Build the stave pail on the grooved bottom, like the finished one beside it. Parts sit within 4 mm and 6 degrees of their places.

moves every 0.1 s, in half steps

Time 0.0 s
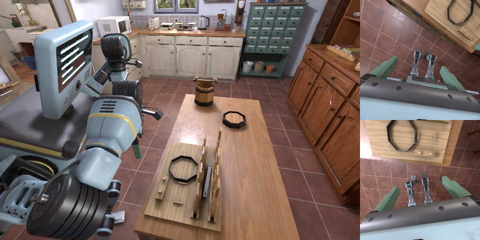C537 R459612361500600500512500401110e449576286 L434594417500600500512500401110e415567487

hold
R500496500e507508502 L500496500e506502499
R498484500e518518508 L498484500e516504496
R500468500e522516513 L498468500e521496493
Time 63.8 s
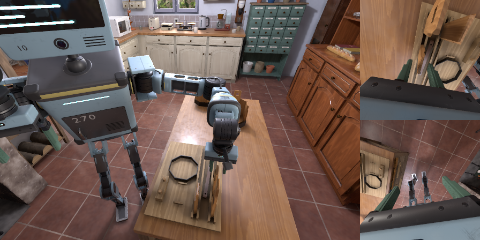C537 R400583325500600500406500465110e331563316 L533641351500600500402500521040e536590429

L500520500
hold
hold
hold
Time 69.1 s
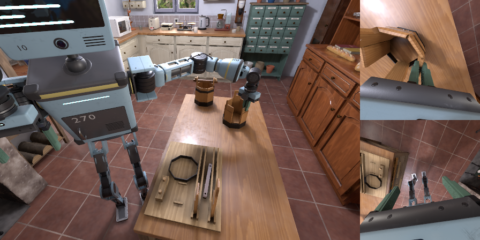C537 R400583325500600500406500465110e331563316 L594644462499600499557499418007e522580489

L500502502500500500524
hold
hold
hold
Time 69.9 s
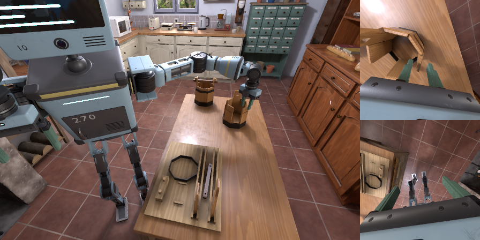C537 R400583325500600500406500465110e331563316 L594638462499600499556499417040e522579489

L475444467500518500500e492496510
L456452441500534500500e491500513
L442462418500546502500
L433470406500552502500
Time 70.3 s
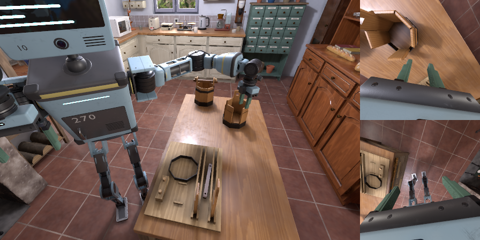C537 R400583325500600500406500465110e331563316 L583628447499600499531500405040e520578492

L428480403500556500500
L428486401500556500500
L426490401500556502500e515508480
L426496401500556502500e520510472
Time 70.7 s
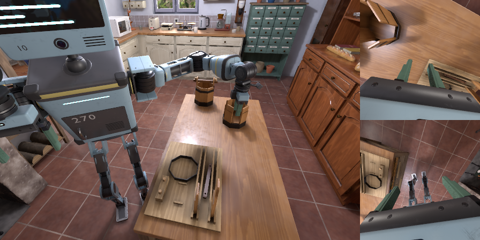C537 R400583325500600500406500465110e331563316 L567625426500600500488500401040e522578489

L426498401498556500500e524510465
L424500402499554502500
L426504401500554500500
L426510401500554500500
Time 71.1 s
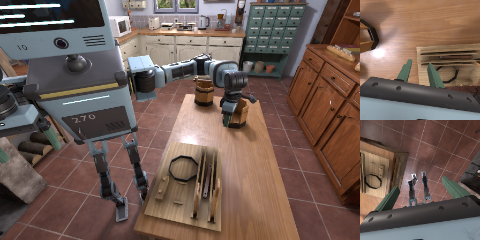C537 R400583325500600500406500465110e331563316 L550626404500600500448501414040e528580480

L426510401500554502500
L428512401500554502500
L431514398498554500500
L435516397498556500500
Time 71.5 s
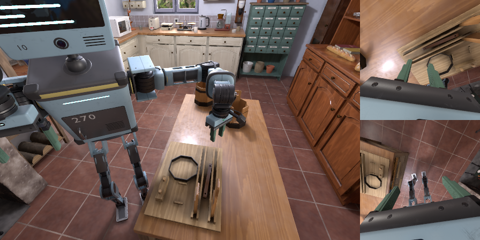C537 R400583325500600500406500465110e331563316 L534628382500600500418500443040e535583461

L439516396500556500500
L442516393500554500500
L448514391498554500500e502512384
L451514389498556500500
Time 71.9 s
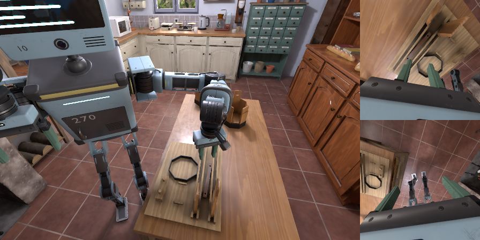C537 R400584325500600500406500465110e331563316 L521632358500600500402500482040e537587436

L455512388500554500500
L459512393500548500500
L465512404498542500500
L478508429498528499500
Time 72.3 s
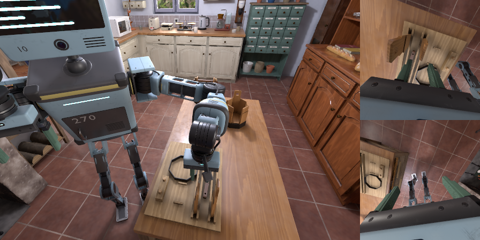C537 R400583325500600500406500465110e331563316 L513634336500600500402499517040e532590412

L489504457500512498500
L497500480500504500500
L500500494
hold
hold
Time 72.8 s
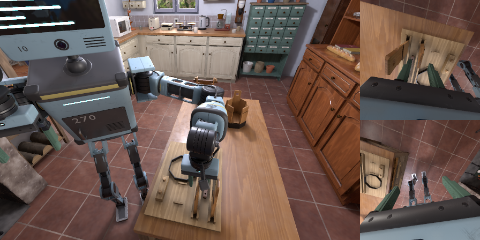C537 R400583325500600500406500465110e331563316 L512635332500600501402500521040e530590406

L500520500
L498540499
L498544499
L500534498498502500460
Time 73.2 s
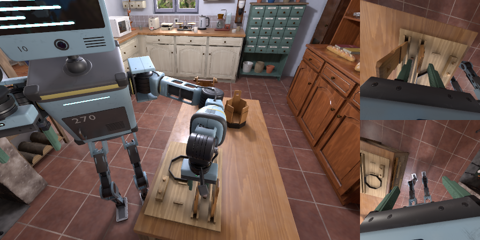C537 R400583325500600500406500465110e331563316 L511641331500600500402500521040e530593406

L500520500
hold
hold
hold
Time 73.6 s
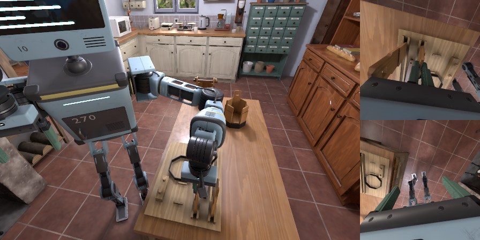C537 R400583325500600500406500465110e331563316 L511644331500600500402500522008e530594407

hold
L500496500e500490498
L500478500
L503460503
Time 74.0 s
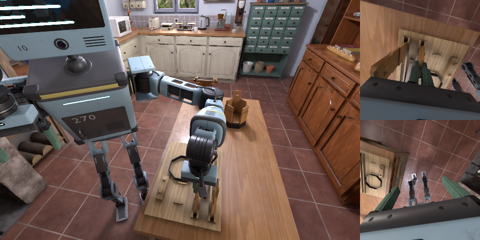C537 R400583325500600500406500465110e331563316 L511642331500600500402500522007e530592407

L513462526
L523470552
L537476583500498500500
L549476605
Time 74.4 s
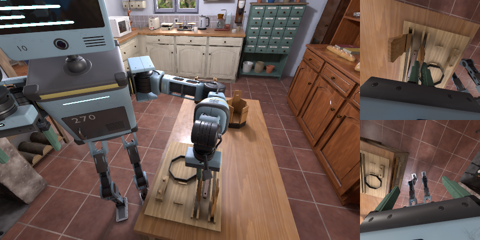C537 R400583325500600500406500465110e331563316 L516635342500600499402500521007e534590418

L555478618
L556478624
L556482624502498501500
L556484624
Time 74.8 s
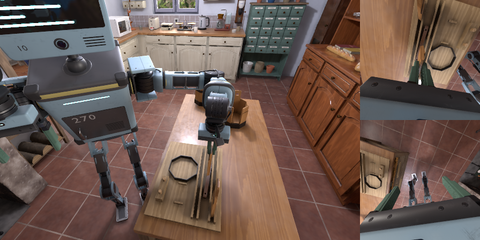C537 R400583325500600500406500465110e331563316 L527630365500600499402500521007e537586446

L554492625
L554498625
L549504628502498500500
L545510629e449484618
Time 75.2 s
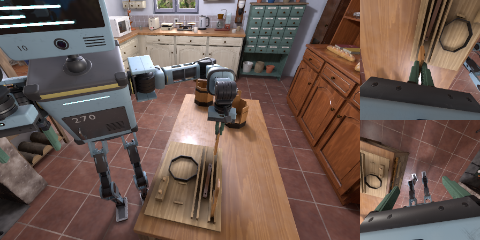C537 R400583325500600500406500465110e331563316 L540629393500600500402500520007e531581473

L537512631500498500500
L531512632
L527510633
L524510634e424488581
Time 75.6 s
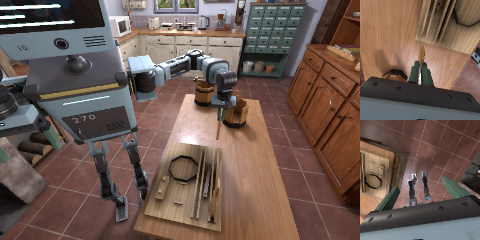C537 R400583325500600500406500465110e331563316 L549632426500600499402500519007e516577497

L524508634e422494573
L525506634500498500500e426496560
L531504632e436498547
L537504629e451500533
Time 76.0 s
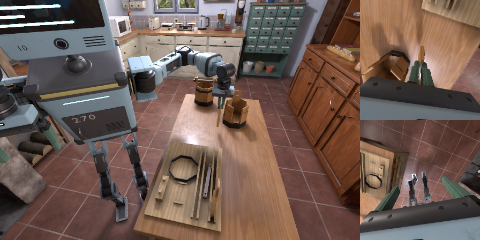C537 R400583325500600500406500465110e331563316 L555634456500600499402500518007e499576510

L550502615e473502517
L557502595e495506503
L549500562502500500500
L534500529
